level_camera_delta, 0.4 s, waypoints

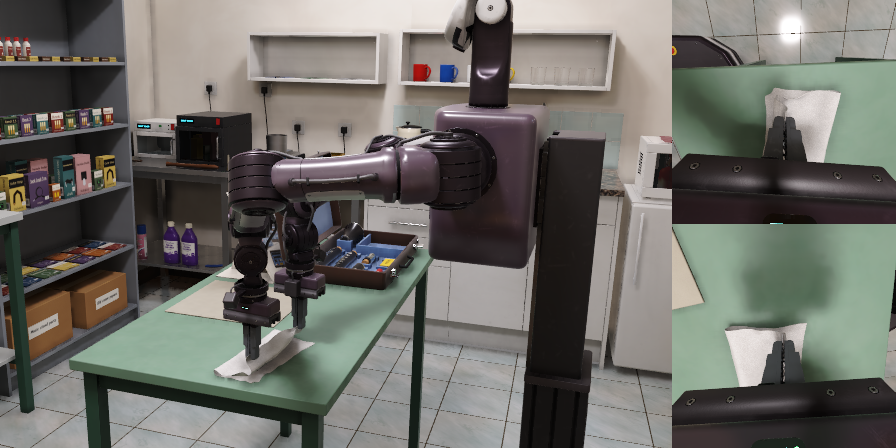R -75 597 1508, 0 100 0, 91 0 -43, 2. L -164 597 1337, 0 100 0, -90 0 43, 2. Base. Camera 650, 0 23 97, 100 -2 0

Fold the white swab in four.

R476464512500500500501 L481463507500500500498 B500500500
